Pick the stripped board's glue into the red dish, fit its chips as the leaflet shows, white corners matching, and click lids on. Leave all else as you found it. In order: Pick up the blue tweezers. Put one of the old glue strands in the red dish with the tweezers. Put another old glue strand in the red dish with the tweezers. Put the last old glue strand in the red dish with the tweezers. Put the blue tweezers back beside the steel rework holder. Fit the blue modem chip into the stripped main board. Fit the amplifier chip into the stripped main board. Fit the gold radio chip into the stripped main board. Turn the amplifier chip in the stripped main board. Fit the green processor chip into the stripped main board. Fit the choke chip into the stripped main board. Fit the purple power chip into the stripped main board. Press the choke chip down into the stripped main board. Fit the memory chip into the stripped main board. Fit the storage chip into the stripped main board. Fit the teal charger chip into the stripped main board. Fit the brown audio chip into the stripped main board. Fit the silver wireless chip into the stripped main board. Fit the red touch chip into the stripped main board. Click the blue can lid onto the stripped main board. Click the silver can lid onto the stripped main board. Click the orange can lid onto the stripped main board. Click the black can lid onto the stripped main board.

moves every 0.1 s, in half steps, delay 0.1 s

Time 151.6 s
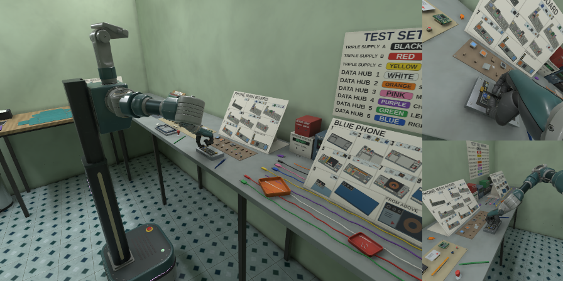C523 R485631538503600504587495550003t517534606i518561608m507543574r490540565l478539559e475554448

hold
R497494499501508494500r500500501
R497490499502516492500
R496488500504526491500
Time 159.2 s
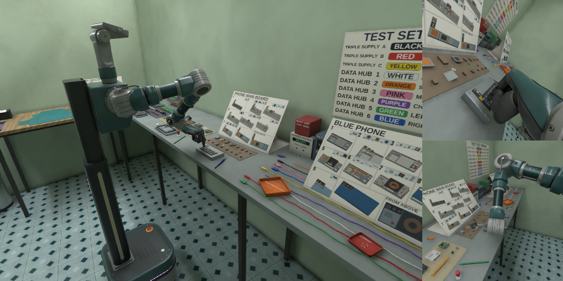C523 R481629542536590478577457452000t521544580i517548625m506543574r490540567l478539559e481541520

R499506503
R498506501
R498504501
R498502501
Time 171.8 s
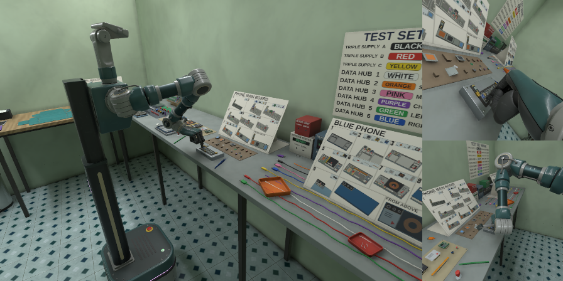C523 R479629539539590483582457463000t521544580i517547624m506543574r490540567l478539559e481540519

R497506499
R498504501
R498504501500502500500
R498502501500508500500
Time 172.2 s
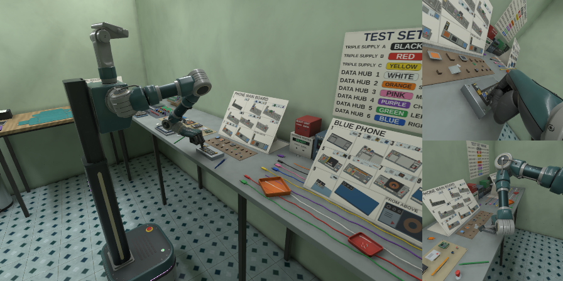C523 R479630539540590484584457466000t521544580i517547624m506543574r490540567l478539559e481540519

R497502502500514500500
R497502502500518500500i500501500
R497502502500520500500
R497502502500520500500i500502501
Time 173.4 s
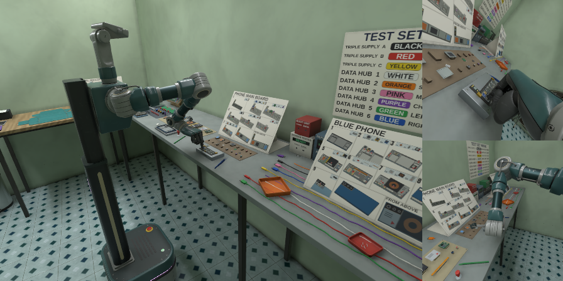C523 R479630540534590475572457445000t521544580i517548625m506543574r490540567l478539559e481544520

R498494501
R497492499500492500500i500499500
R496492498499486498500
R496492498499482498500i500499500
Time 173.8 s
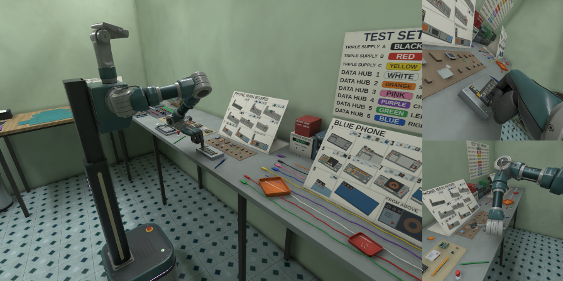C523 R479629539535590476574457448000t521544580i517548625m506543574r490540567l478539559e481543519

R497492499500482500500
R498494501500488500500
hold
hold
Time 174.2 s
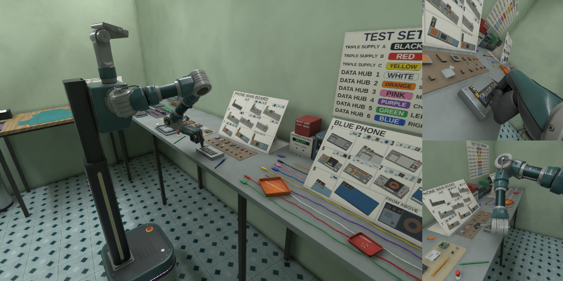C523 R479628539538590479578457455000t521544580i517548625m506543574r490540567l478539559e481541519

R496498500500500500500
hold
R498500501500496500500
R501504502500492500500
R503506501500490500500
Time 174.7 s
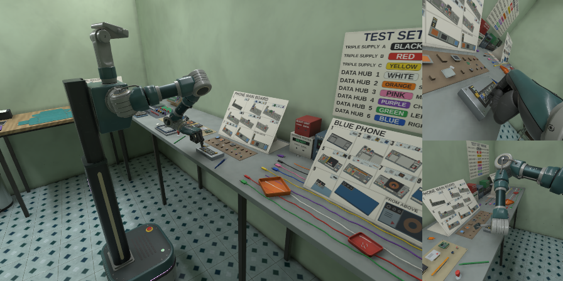C523 R479628540538590479579457456000t521544580i517548625m506543574r490540567l478539559e481541519

R500506500500490500500
R500506500
R498506501500496500500
R498506501
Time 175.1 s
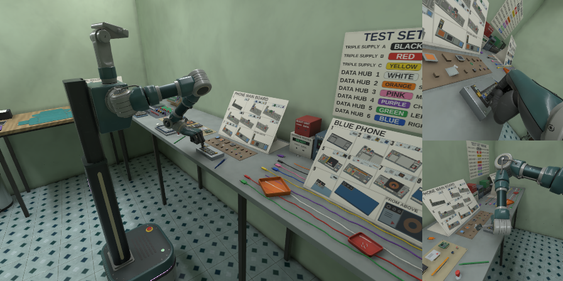C523 R479630540539590481581457461000t521544580i517548625m506543574r490540567l478539559e481541519

R496504500
R497502499500502500500
R496502498500506500500
R496502498500510500500
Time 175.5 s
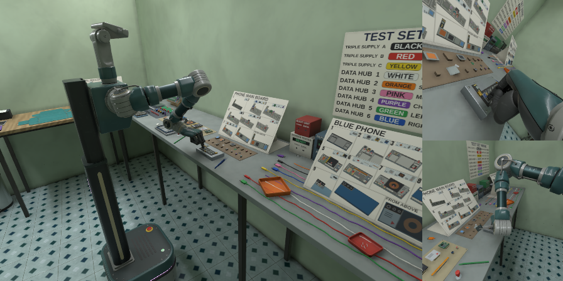C523 R479630540539590482582457461000t521544580i517548625m506543574r490540567l478539559e481541519

R496502498500512500500
R498502497500512500500
R497502495500512500500
R497502495500512500500
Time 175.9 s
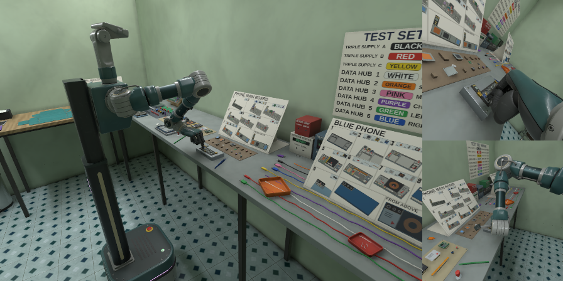C523 R479630539537590479578457455000t521544580i517548625m506543574r490540567l478539559e481543519

R495502496500512500500
hold
R497500499500504500500
hold
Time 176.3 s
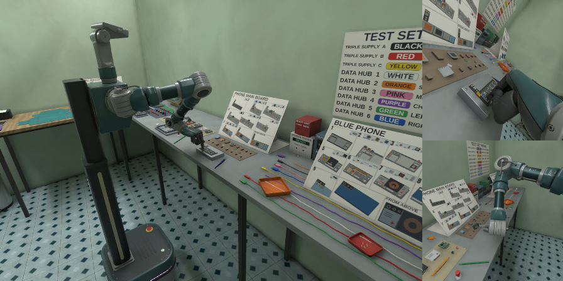C523 R479631539536590477575457450000t521544580i517548625m506543574r490540567l478539559e482543519

R498500501
R498498501
R497496502
R497494502499498498500
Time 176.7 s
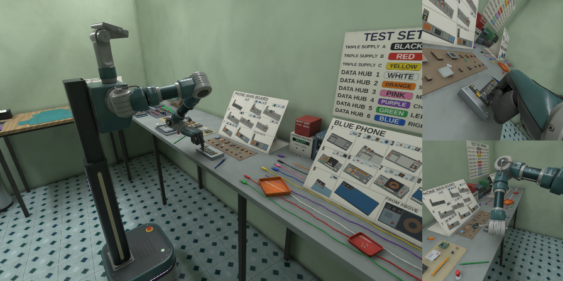C523 R479630539536590477575457449000t521544580i517548624m506543574r490540567l478539559e482543519

R497492502499494498500
R497490502500492500500
R495490503500490500500
R495492503500490500500
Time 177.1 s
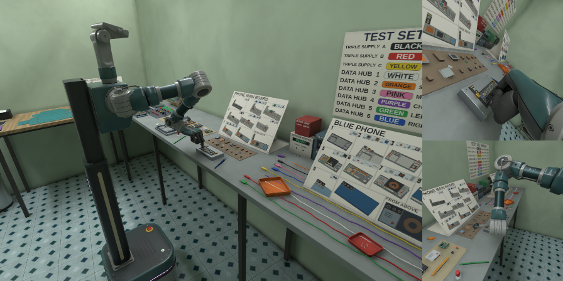C523 R479629539537590478577457452000t521544580i517548624m506543574r490540567l478539559e481541519

hold
hold
hold
R499502498500496500500
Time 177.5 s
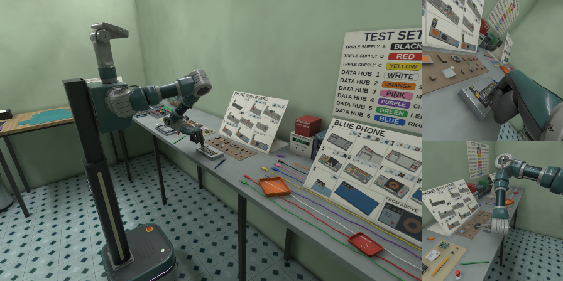C523 R479628540538590479578457455000t521544580i517548624m506543574r490540567l478539559e481541519

R500504496500490500500
R501504494500488500500
R501504497500492500500
R500506500500496500500
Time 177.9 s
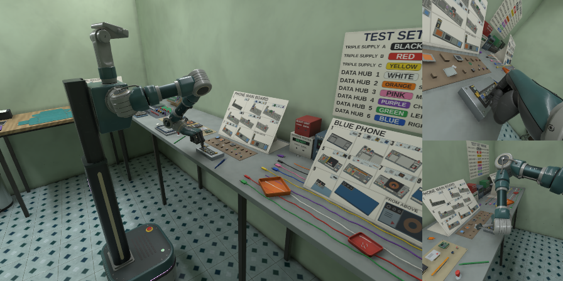C523 R480629539539590482581457460000t521544580i517548624m506543574r490540567l478539559e481540518

R498506501
R497504502
R496504500
R496502500500504500500
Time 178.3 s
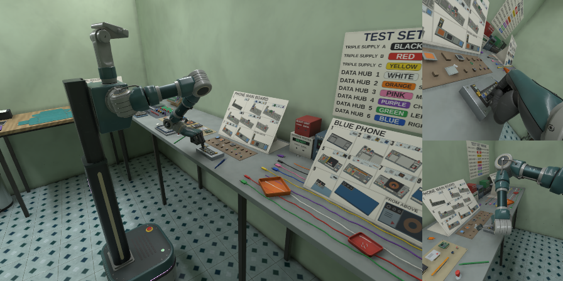C523 R479630539539590482581457461000t521544580i517548625m506543574r490540567l478539559e481541519

R496500500500506500500
R495500503500508500500
R494500501500510500500
R494500501499510498500
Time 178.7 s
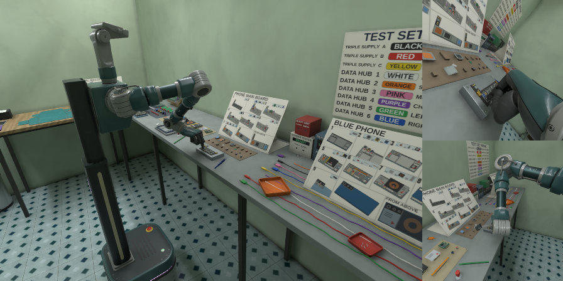C523 R479630539538590480579457457000t521544580i517549625m506543574r490540567l478539559e481542519

R496500500499510498500
R497500502500510500500
R497500502500508500500
R496500500500506500500i500498499
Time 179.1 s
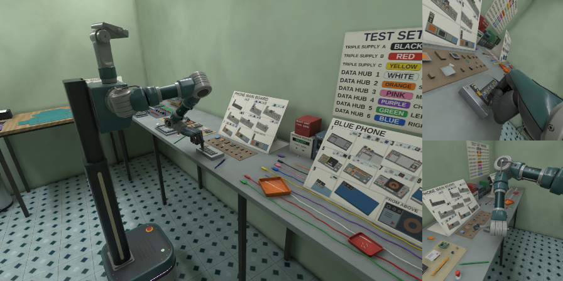C523 R479630539536590477576457451000t521544580i517549625m506543574r490540567l478539559e481543520

hold
R498498501
R500498500
R500496500i501495499
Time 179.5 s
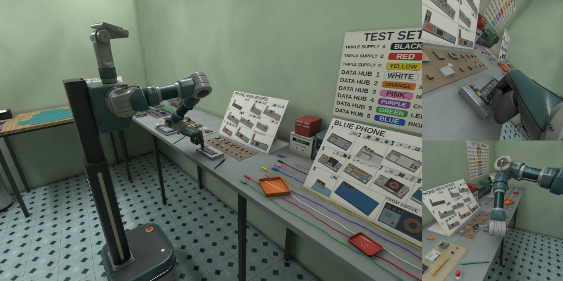C523 R479630539536590477575457450000t521544580i517549625m506543574r490540567l478539559e481543519

R498492501500498500500
R497488502500492500500i501495499
R495486503500486500500
R495490503i500498499
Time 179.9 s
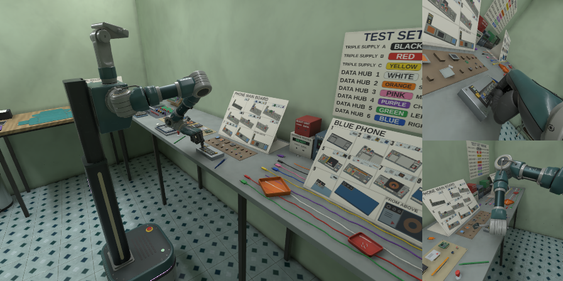C523 R479628539537590478578457454000t521544580i518546624m506543574r490540567l478539559e481541519

hold
hold
hold
hold
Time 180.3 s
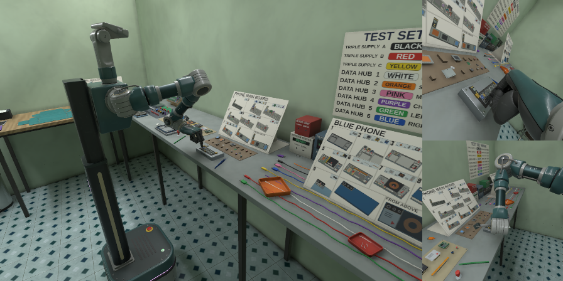C523 R479628540537590479579457456000t521544580i518545623m506543574r490540567l478539559e481541519

hold
R498502497
R499506494502502499500i500501501
R499508494
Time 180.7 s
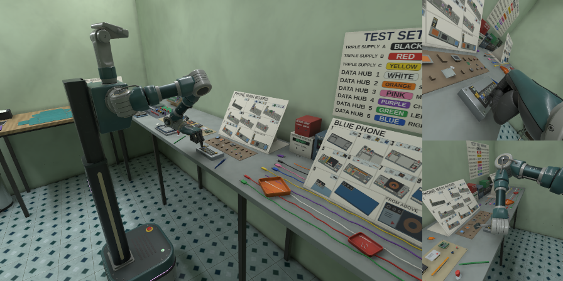C523 R479629539537590479578457455000t521544580i518545624m506543574r490540567l478539559e481541518

R498508497500502500500i500502501
R497508499i499502501
R496506500
R497504499
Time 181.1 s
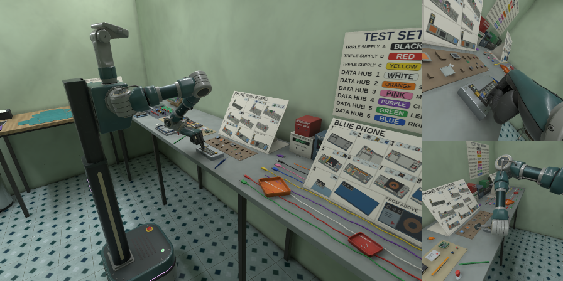C523 R479630538537590479578457454000t521544580i517548625m506543574r490540567l478539559e482542519

R498502501
R498502501
hold
R499502503500498500500
hold
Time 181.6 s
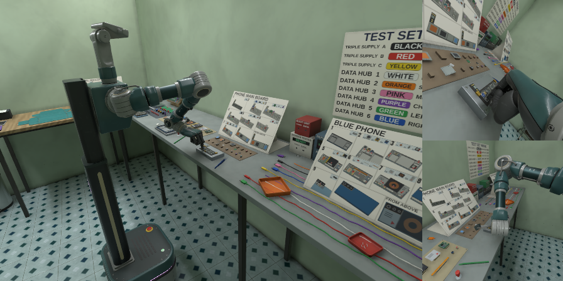C523 R479631539537590479578457455000t521544580i517548624m506543574r490540567l478539559e482543519

R499500503
R500500504500498500500
hold
R500500504
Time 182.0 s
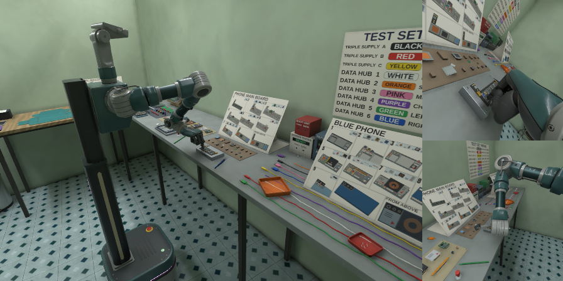C523 R479631539537590479579457455000t521544580i517548625m506543574r490540567l478539559e482542519

hold
hold
R497500499
R496500498
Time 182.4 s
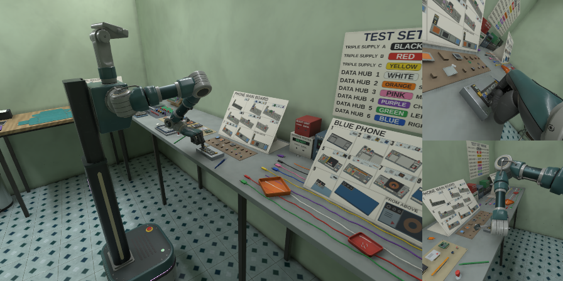C523 R479631539537590479579457456000t521544580i517548625m506543574r490540567l478539559e481542519

R496496498
R497494499
R494490501
R492486503i500501500
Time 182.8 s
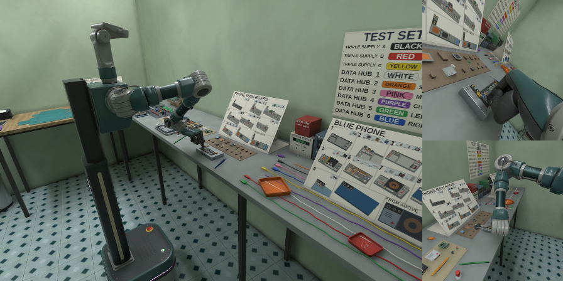C523 R479630539537590479579457456000t521544580i517547624m506543574r490540567l478539559e481542519

hold
hold
R498498501499502498500i500502501
Ri500502501
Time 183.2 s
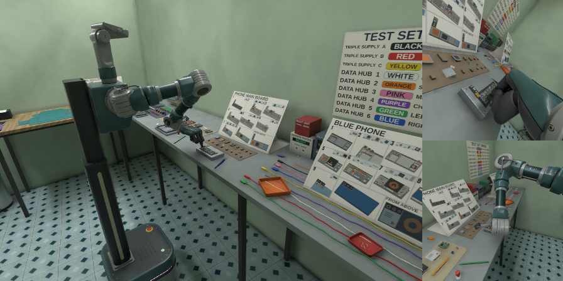C523 R479628539538590479578457455000t521544580i518546624m506543574r490540567l478539559e481541519

hold
R497498499501496502500
R497494499503488505500
R499490498505478508500
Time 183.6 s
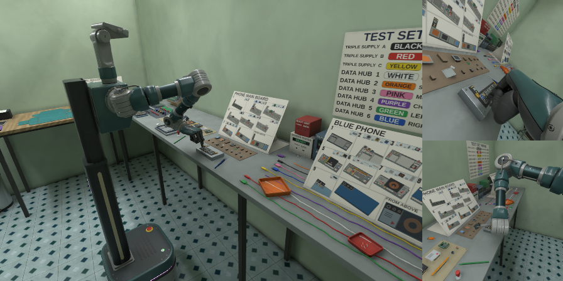C523 R479628540537591481580458457000t521544580i518548625m506543574r490540567l478539559e481540518

R499490498506470510500
R501494497506466513500
R502496499504466514500
R503496501504466514500
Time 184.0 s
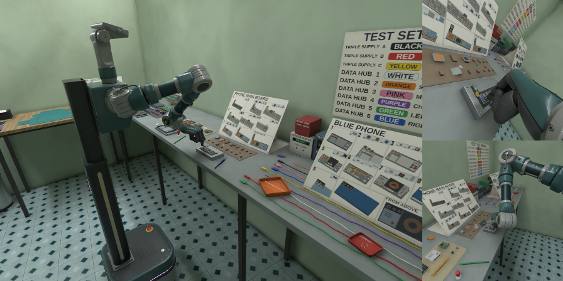C523 R479627539532594492591467475000t521544580i518548625m506543574r490540567l478539559e482533510

R501496502505464516500e509482424
R501496502503464517500e512496405
R503498501502466515500e510506399
R504498502502466515500e503506399
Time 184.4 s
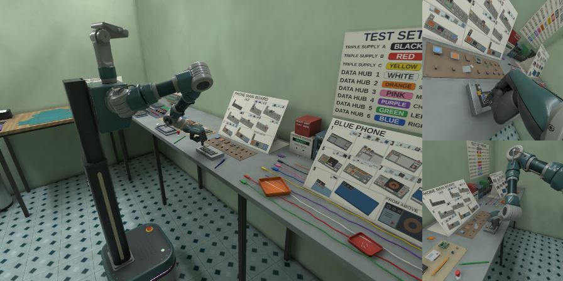C523 R480626540523597500597477498000t521544580i518548625m506543574r490540567l478539559e484531493

R504498502501464516500e496504396
R502498503500464514500e493508398
R502498503500464514500e487516400
R505498504499466513500e484518406
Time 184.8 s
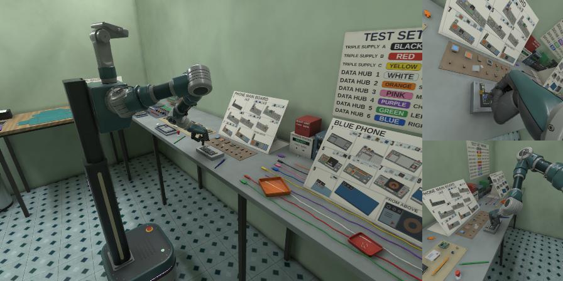C523 R481626541512599504597488523000t521544580i518548625m506543574r490540567l478539559e483533474

R509496506499470513500e482520419
R509496506498478508500e487514442
R502498503500490504500e493510469
R498498501
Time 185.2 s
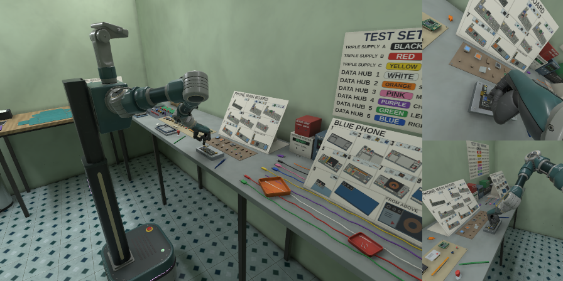C523 R483626541505600504592494538000t521544580i518548625m506543574r490540567l478539559e481536463

hold
hold
hold
Rt500500508i498509502
Rt498492529i497528504
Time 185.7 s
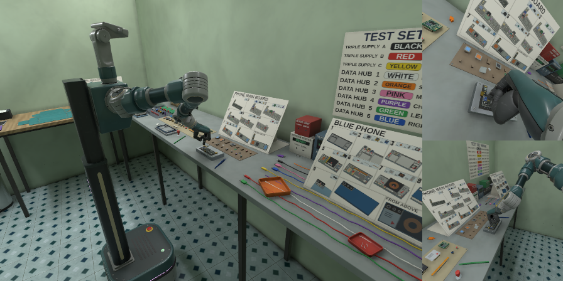C523 R483626541505600504592494538000t521544581i517549625m506543574r490540567l478539559e480536463

Rt496467543i498541503
Rt495449534i499549498l501500500
Rt497454516i500537495
Rt498471500
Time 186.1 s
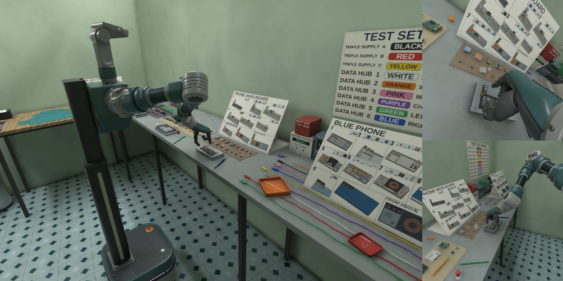C523 R483626541505600504593494537057t516500625i515599626m506543574r490540567l478539559e480536463

hold
hold
hold
Rt500499500
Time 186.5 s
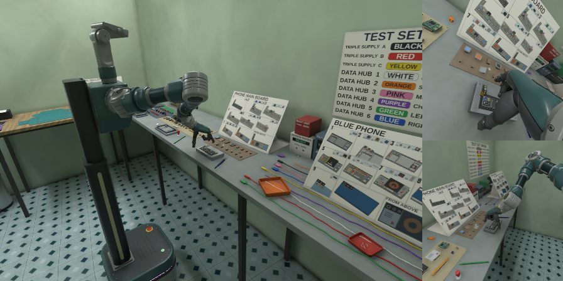C523 R483626541505600504593494537072t515488623i515606624m506543574r490540566l478539559e480536463

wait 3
R510502501t500511502i500495502e497514480
R528502499t500516502i500489502e493526467
R556504496t500516498i500489501e488538451
R581504494t500511493i500488498e485544446
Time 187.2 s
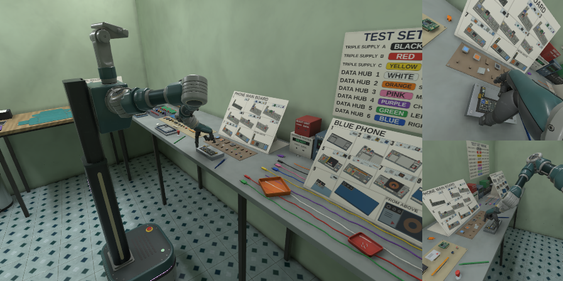C523 R488626541505600504592494537052t515502624i515595626m506543574r490540566l478539559e479540458

R603506492t500510487i500489491e484550451
R611506492501500502500t501510485i500487484e486550462
R610506490t501510489i501489485e489540471
R601504491t501513494i501490491
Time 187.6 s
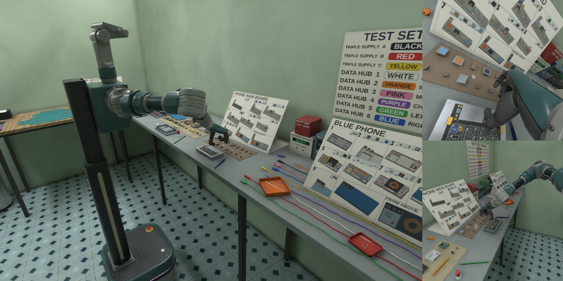C523 R510628539503600504593496537031t516515609i516579611m506543574r490540566l478539559e477549450

R580502495t501510498i501490497
R556500498t501511499i501490499
R528500499t501503499i501498499
R506500499502500499500t500504498i501493497m500500498r500500498l501500499
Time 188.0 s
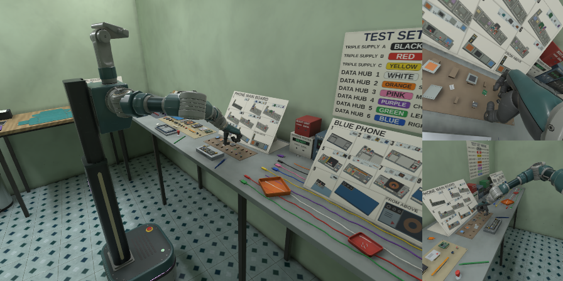C523 R523628538503600504593495537014t517527607i517568608m506543574r490540566l478539559e477550451

R497498499t500496500i501496500m500501500r500500499l501500500
Rt500499500i500496501m500500501
Rt501501501r500500501l500500501
Rt501504500
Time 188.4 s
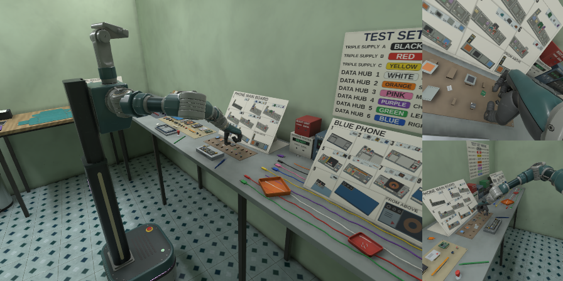C523 R523628538504600505593495537013t517526606i518565608m506543574r490540566l479539559e477550451

Rt500504499i501495498m500500499r500500499
R499504503t500501500i500499500m500501500r501500500
R504510507t500504498i501496498m500500499r500500499l500500499
R509520511t500500501i500502501m500500501r500500501l501500500
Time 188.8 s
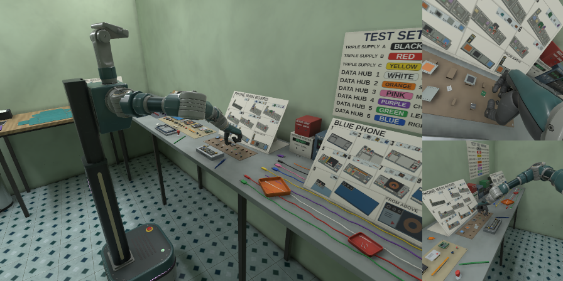C523 R524629538504600505593495537009t517530606i518563607m506543574r490540566l479539560e477550451

R514528515
R512530511i499502501
R506526506t500499500
R499518503
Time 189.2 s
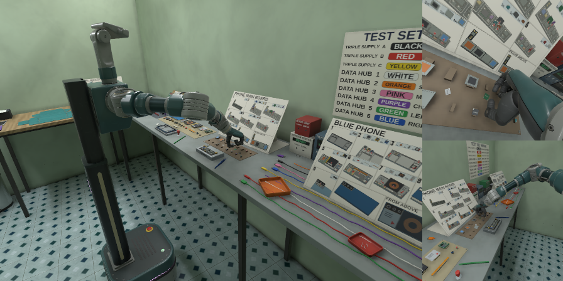C523 R527635540503600505593495538009t517530607i518564608m506543574r490540566l479539560e480552456

R497508499
hold
hold
hold
hold
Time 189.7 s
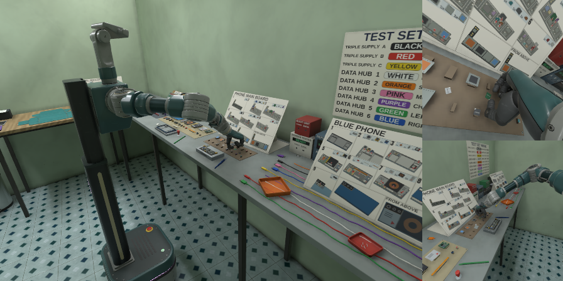C523 R527636540504600505593495537009t517530606i518564608m506543574r490540566l479539560e480553456

R498498501
R498496501
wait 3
R497508502
R498516504501498497500
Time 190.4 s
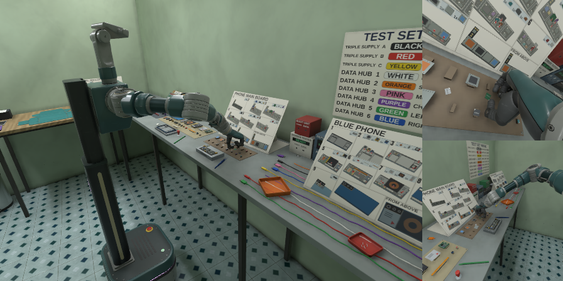C523 R527636540504600505593495537009t517530606i518564608m506543574r490540566l479539560e480553456

R498518504
R497514502
R496508500500500500500
R496504500
